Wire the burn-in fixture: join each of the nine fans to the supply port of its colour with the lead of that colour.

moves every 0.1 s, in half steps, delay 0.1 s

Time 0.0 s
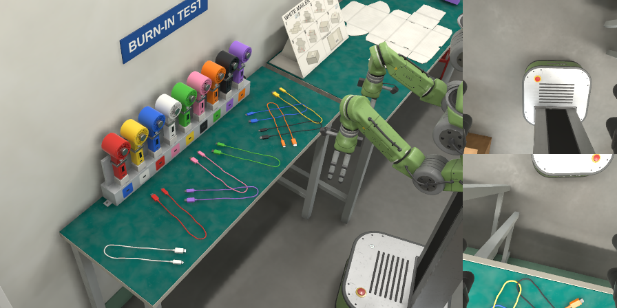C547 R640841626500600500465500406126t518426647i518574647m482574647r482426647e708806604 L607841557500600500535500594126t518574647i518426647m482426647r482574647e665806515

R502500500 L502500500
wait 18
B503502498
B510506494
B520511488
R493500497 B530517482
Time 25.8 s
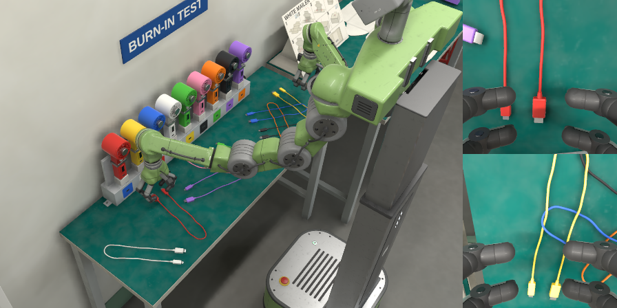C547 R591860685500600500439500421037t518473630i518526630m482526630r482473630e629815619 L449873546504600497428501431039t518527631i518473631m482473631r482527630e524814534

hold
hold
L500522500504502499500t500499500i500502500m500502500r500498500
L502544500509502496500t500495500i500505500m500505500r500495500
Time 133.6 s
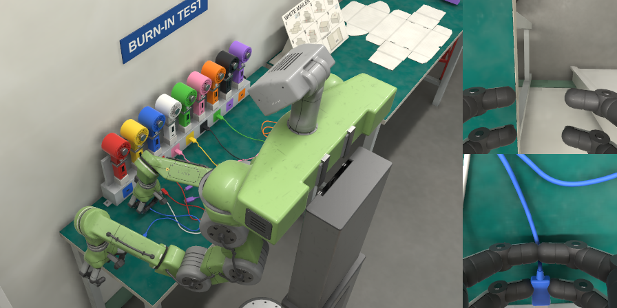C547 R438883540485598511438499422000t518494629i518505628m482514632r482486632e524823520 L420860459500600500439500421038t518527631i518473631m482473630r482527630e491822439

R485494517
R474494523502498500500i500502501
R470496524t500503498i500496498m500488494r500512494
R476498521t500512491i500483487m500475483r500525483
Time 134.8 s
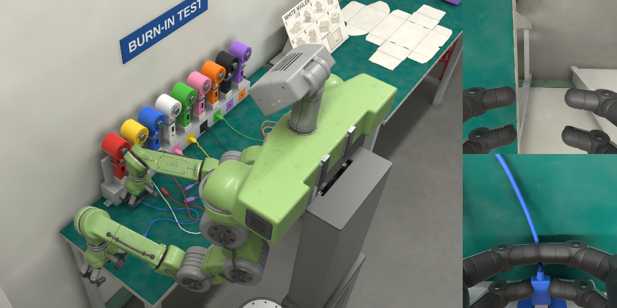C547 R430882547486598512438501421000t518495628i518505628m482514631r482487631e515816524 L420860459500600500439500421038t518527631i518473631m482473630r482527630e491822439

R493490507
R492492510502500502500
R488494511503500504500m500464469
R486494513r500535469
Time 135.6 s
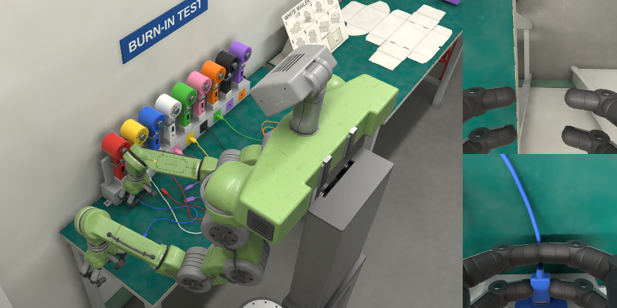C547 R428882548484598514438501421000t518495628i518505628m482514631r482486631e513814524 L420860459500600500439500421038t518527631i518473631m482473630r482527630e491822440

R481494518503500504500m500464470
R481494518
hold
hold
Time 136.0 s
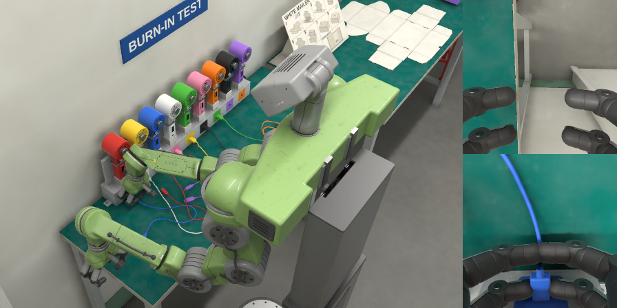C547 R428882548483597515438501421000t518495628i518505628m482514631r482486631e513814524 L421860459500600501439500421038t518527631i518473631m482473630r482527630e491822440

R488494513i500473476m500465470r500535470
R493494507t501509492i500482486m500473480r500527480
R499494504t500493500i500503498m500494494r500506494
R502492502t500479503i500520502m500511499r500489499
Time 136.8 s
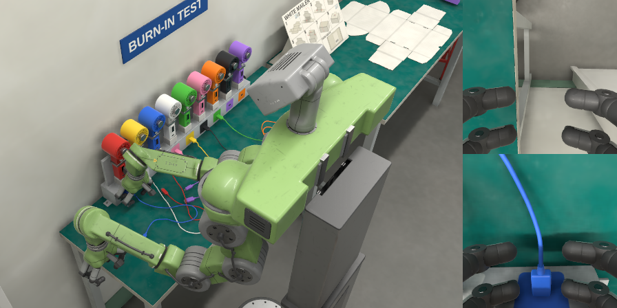C547 R427880549483597515438501421040t518473631i518529630m482528630r482472630e514815524 L420860459500600500439500421038t518527631i518473631m482473630r482527630e491822440

R507488497i500498500m500499500
R511480494t500500499i500498500r500501500
R527468482m500499500
R545458469
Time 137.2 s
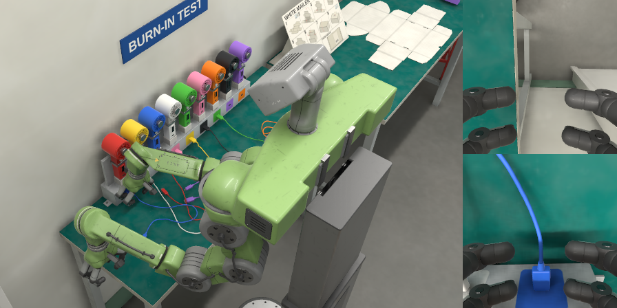C547 R429877547482597515438501421039t518473631i518528630m482528630r482472630e515816523 L420860459500600500439500421038t518527631i518473631m482473630r482527630e491822439

R572458451
R597466444500500498500
R618478467497500494500
R625486502495500493500
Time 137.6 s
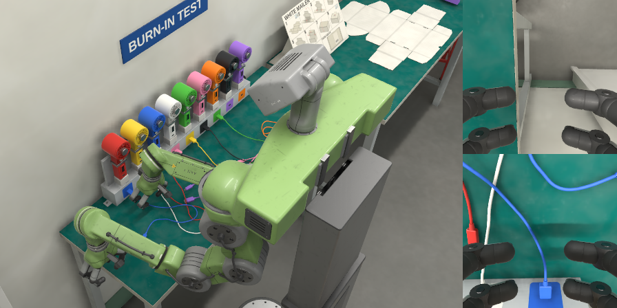C547 R445870537482597515439501421038t518473631i518527631m482527630r482473630e528825518 L420860459500600500439500421038t518527631i518473631m482473630r482527630e491822439

R624494539494500491500
R618498560494500491500
R615498569492500489500
R616498571492500489500
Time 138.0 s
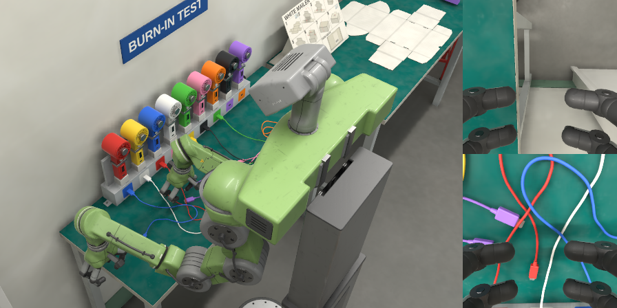C547 R474868547488599509439500421038t518473631i518527631m482527630r482473630e551831519 L420860459500600500439500421038t518527631i518473631m482473630r482527630e491822440

R616498571494500489500
R616500571494500489500
R614500571494500489500
R614500573494500489500
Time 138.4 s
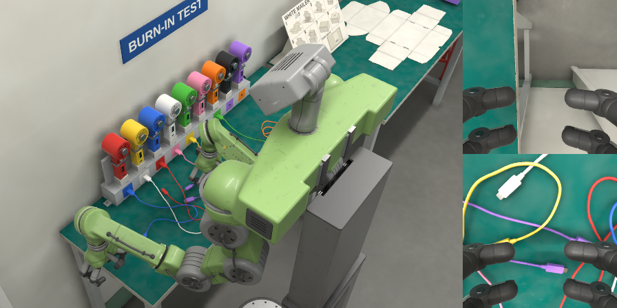C547 R498868562494600504439499421038t518473631i518527631m482527630r482473630e561831519 L420860459500600500439500421038t518527631i518473631m482473630r482527630e491822439

R614500573494500489500
R614500573494500491500
R614500573496500491500
R610498572496500491500
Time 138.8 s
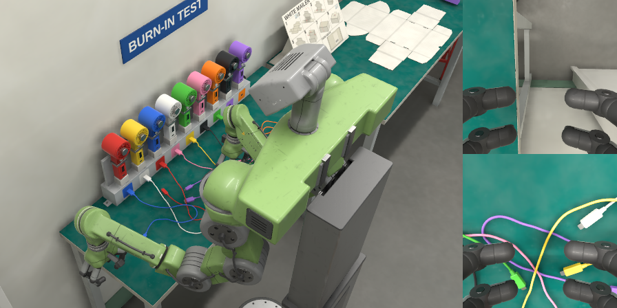C547 R521868577499600499439499420038t518473631i518527631m482527630r482473630e566829519 L420860459500600500439500421038t518527631i518473631m482473630r482527630e491822440

R595498559
R575500538499500494500
R544500518
R517500505
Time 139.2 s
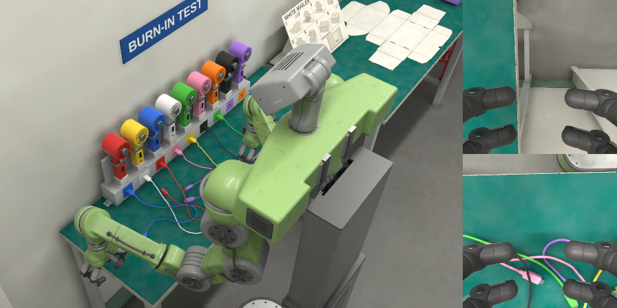C547 R537867586502600498439499420038t518473631i518527631m482527630r482473630e567827521 L420860459500600500439500421038t518527631i518473631m482473630r482527630e491822440

hold
hold
R502498500
B500495500
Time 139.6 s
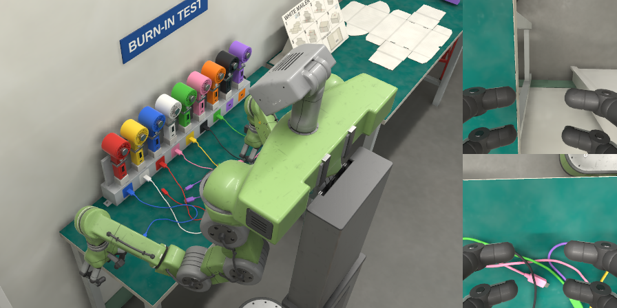C547 R537867586503600498439500420038t518473631i518527631m482527630r482473630e567827520 L420860459500600500439500421038t518527631i518473631m482473630r482527630e491822440

B500485500
B500472501
B500461501
R508504509 B499453500
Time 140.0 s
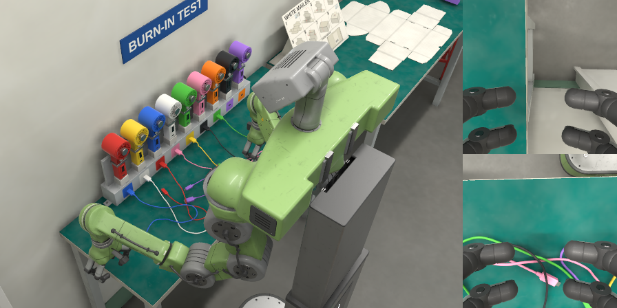C547 R542867593503600498440501420038t518473631i518527631m482527630r482473630e573827529 L426860466500600501439501421038t518527631i518473631m482473630r482527630e497822448

B499446500
B499441501
B500439501
B500439501
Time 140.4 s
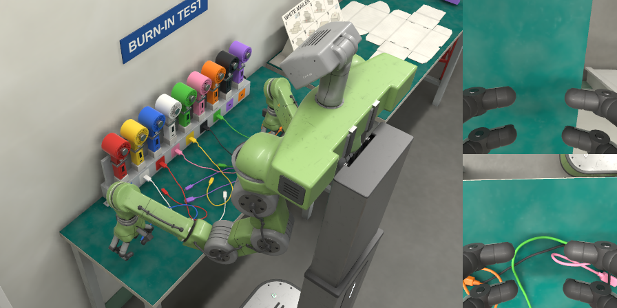C547 R558867613503600498440500420038t518473631i518527631m482527630r482473630e588827548 L442860486500600500439500421038t518527631i518473631m482473630r482527630e512822466

B499441500
B499446500
B500452500
B500460501
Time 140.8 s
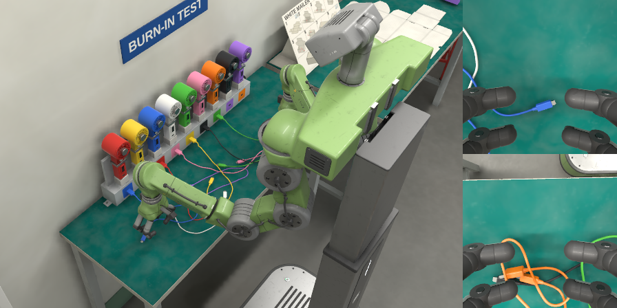C547 R571868630503600498440500420038t518473631i518527631m482527630r482473630e599827562 L455860503500600500439500421038t518527631i518473631m482473630r482527630e524822481

B500470501
B500481500
B500492500
hold
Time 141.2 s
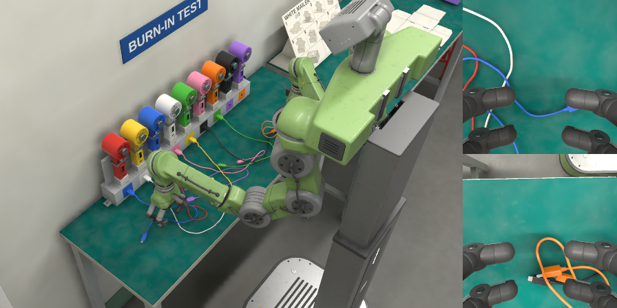C547 R578868639503600498440500420038t518473631i518527631m482527630r482473630e607827573 L462860512500600500439500421038t518527631i518473631m482473630r482527630e532822492

hold
hold
hold
hold
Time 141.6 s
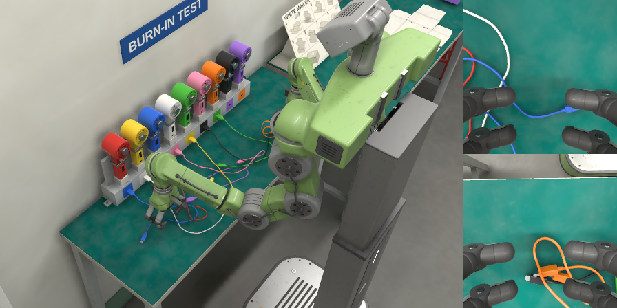C547 R577867638503600498440500420038t518473631i518527631m482527630r482473630e608827573 L461860511500600500439500421038t518527631i518473631m482473630r482527630e532822492

R505510503t500502500i500497500m500497500r500503500
R502518502500502500500t500504500i500495500m500495500r500505500
R500528502t500504500i500495500
R500534502500502500500t500503500i500495500m500495500r500505500
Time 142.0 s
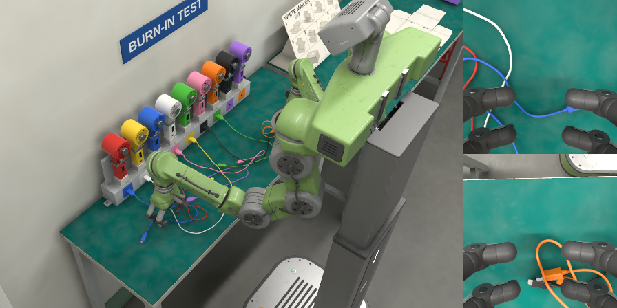C547 R578871639503600498439500421031t518476631i518523631m482524630r482476630e608828573 L462860511500600500439500421038t518527631i518473631m482473630r482527630e532822492

R503538504500504502500t500502500i500495500m500495500r500505500
R503538506500504502500t500502500i500496500
R505540505500504500500t500503500m500497500r500503500
R505538503500504500500t500504500
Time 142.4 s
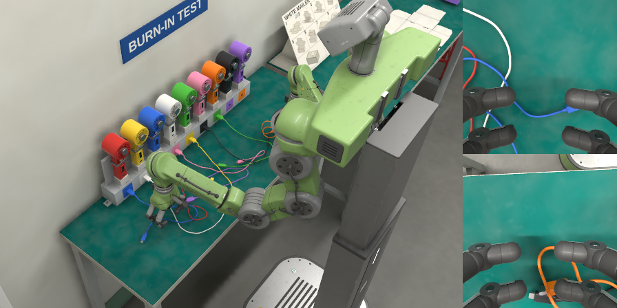C547 R578880640503600497437499422024t518479631i518519630m482519630r482481630e608831573 L461860511500600500439500421038t518527631i518473631m482473630r482527630e532822492

R502530502t500500499i500498499m500498499r500502499
R502524502t500502498i500494498m500494498r500506498
R502524500t500501500i500500501m500500501r500500501
R502524498t500502500i500498500m500498500r500502500
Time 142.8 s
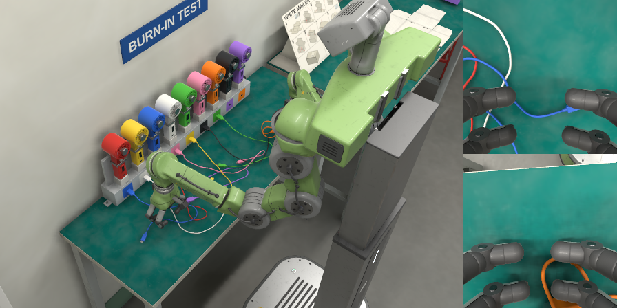C547 R578886641503600497436499423018t518481629i518515630m482515629r482485629e608833573 L461860511500600500439500421038t518527631i518473631m482473630r482527630e532822492

R502518500t500501501i500501501m500501501r500499501
R500510500t500501500i500498499m500498499r500502499
Rt500502500i500501500m500501501r500499501
Rt500501500
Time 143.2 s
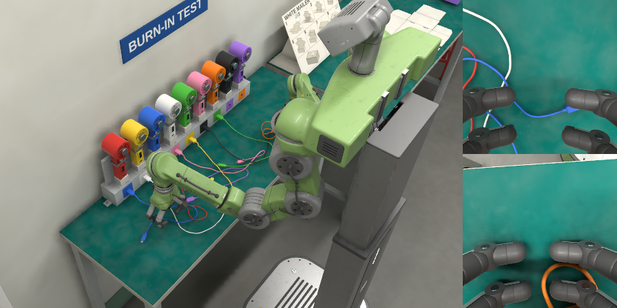C547 R578888641502600498436500423016t518483630i518515630m482515629r482485629e608833573 L461860511500600500439500421038t518527631i518473631m482473630r482527630e532822492

R502504500r500498502
Rt500503501i500498501m500499502r500501502
Rt500505500i500496500m500497501r500503501
Rt500505500i500495500m500496501r500504501
Rt500504500i500495500m500496501r500504501
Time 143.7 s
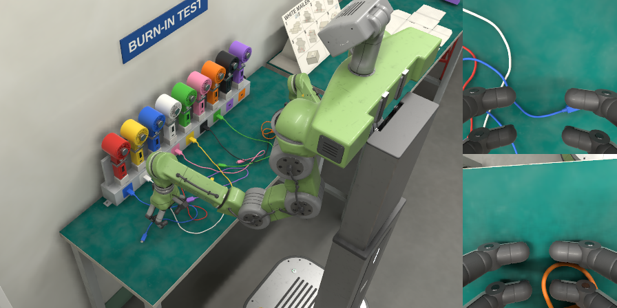C547 R578888641502600498436500423011t518487631i518514630m482515630r482485630e608833573 L461860511500600500439500421038t518527631i518473631m482473630r482527630e532822492

Rt500503500i500495500m500496500r500504500
Rt500503500i500495500m500496500r500504500
Rt500503500i500495500m500495500r500504500
Rt500504500i500495500r500504501
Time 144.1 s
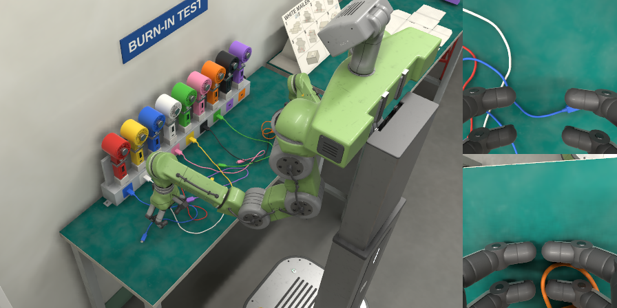C547 R578888641502600498436500423002t518490631i518509631m482512630r482489630e608833573 L461860511500600500439500421038t518527631i518473631m482473630r482527630e532822492

Rt500504500i500495500m500496501r500504501
Rt500504500i500495500m500496501r500504501
Rt500505499i500494499m500496500r500505500
Rt500505499i500494499m500495500r500505500
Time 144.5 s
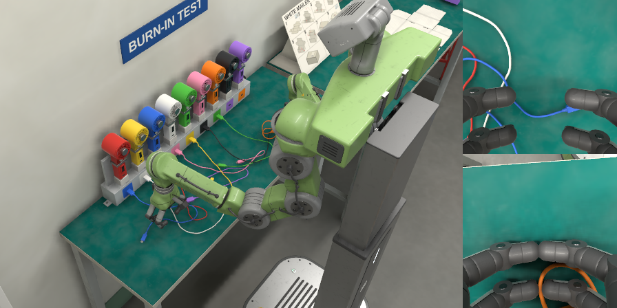C547 R578888641502600498436500423000t518493632i518506632m482508631r482491631e608833573 L461860511500600500439500421038t518527631i518473631m482473630r482527630e532822492

Rt500506499m500495500r500506500
Rm500494500
Rt500502498i500496498m500498499r500502499
Rt500504496i500492495m500494496r500506496
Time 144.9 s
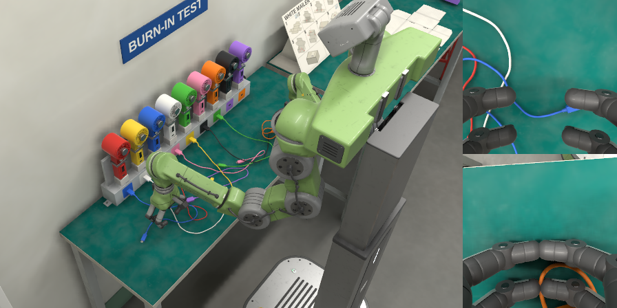C547 R578887641502600498436500423000t518495633i518506633m482508632r482492632e608833573 L461860511500600500439500421038t518527631i518473631m482473630r482527630e532822492

Rt500507495i500489493m500491495r500509495
Rt500508494i500487492m500489494r500511494
R504506497t500508495i500488493
R504502497
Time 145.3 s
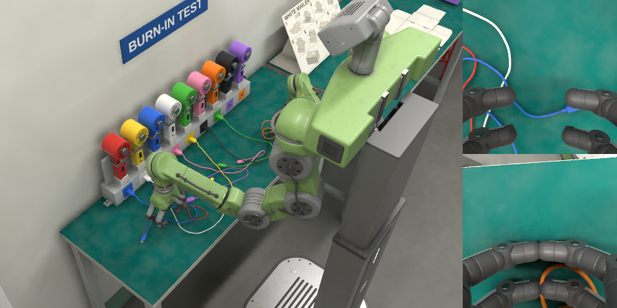C547 R578888641502600498436500423000t518495632i518505632m482507631r482493631e608833573 L461860511500600500439500421038t518527631i518473631m482473630r482527630e532822492

R504496497
R504486497
R502478500
R502482500
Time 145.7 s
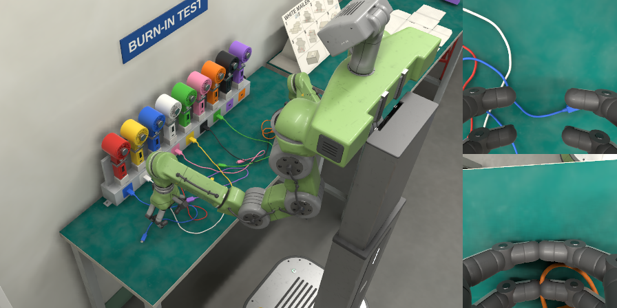C547 R578887641502600497436499423000t518495632i518505632m482506631r482494631e608833573 L461860511500600500439500421038t518527631i518473631m482473630r482527630e532822492

hold
hold
hold
R498490498
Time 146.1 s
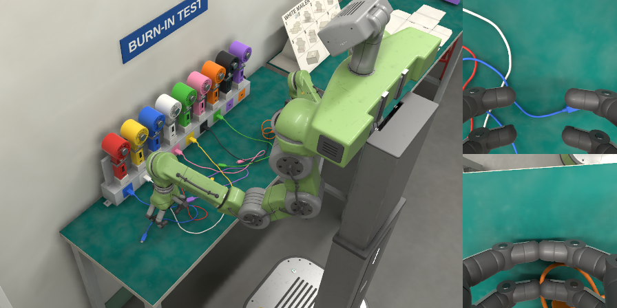C547 R578885641503600497436500423000t518495632i518505632m482506631r482494631e608833573 L461860511500600500439500421038t518527631i518473631m482473630r482527630e532822492

R494478499
R488454500
R484432501500502500500
R478412500502510502500
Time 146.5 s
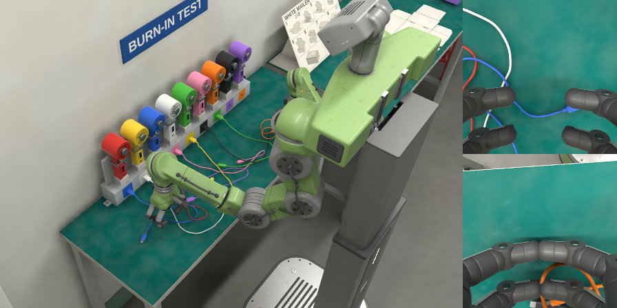C547 R576878641502600498436500423000t518495632i518505632m482506631r482494631e607830575 L461860511500600500439500421038t518527631i518473631m482473630r482527630e532822492

R474402501503520504500
R474396503505534507500
R476396503508544509500
R478398504510552508500
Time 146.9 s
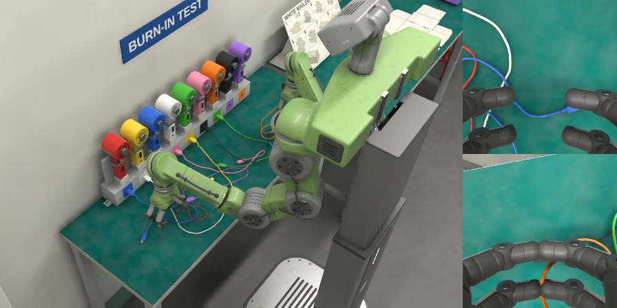C547 R571857642499600501423500436000t518495632i518505632m482506631r482494631e605822578 L461860511500600500439500421038t518527631i518473631m482473630r482527630e532822492

R481400508511554506500
R482402514513556506500
R484404522513558506500
R488410535515560503500
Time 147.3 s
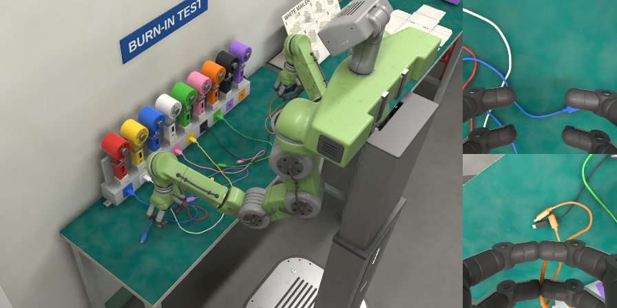C547 R566836644497599511404500472000t518495632i518505632m482506631r482494631e603808579 L461860511500600500439500421038t518527631i518473631m482473630r482527630e532822492

R492418551515560503500
R497430566515558501500
R501444579516558499500
R504460593516556497500
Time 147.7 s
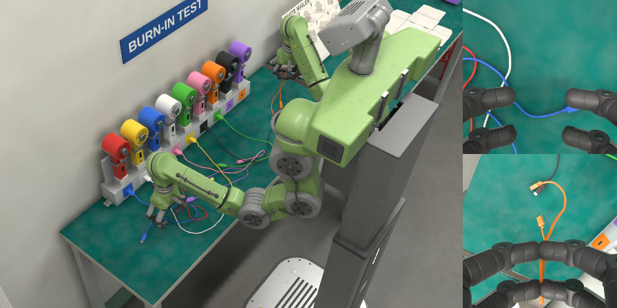C547 R565820656503598521401500515000t518495632i518505632m482506631r482494631e597798589 L461860511500600500439500421038t518527631i518473631m482473630r482527630e532822492

R502476602513554495500e458478577
R498492604513550495500e460476575
R497504600513542495500e465478570
R499508578509530496500
